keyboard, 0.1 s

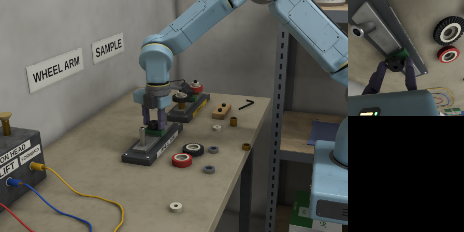R -50 421 1032, 0 100 1, 77 0 -64, 43. Camera 1337, -1 36 93, 100 3 0

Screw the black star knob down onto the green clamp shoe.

> d1 w4 q12
